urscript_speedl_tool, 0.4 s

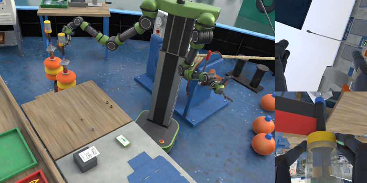R -554 1024 1859, -32 78 -54, 87 1 -50, 50, tips 0 -33 145, 12 36 147, -12 33 146. L 686 879 1194, 25 -59 -77, 18 81 -56, 126, tips 0 75 145, 12 -74 147, -12 -74 147. Base. Camera 2178, 6 63 78, 100 -10 0

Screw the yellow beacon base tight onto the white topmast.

speedl(in_tool([-0.001, 0.002, 0.001, 0.30, 0.01, 0.39]), a=5) # right
rq_move(183) # right
set_thumb([0.000, 0.000, 0.000]) # right
set_index([0.000, 0.000, 0.000]) # right
set_middle([0.000, 0.000, 0.000]) # right
speedl(in_tool([0.000, 0.000, 0.000, 0.00, 0.00, 0.00]), a=5) # left
rq_move(0) # left
set_thumb([0.000, 0.000, 0.000]) # left
set_index([0.000, 0.000, 0.000]) # left
set_middle([0.000, 0.000, 0.000]) # left
set_base([0.000, 0.000, 0.000])
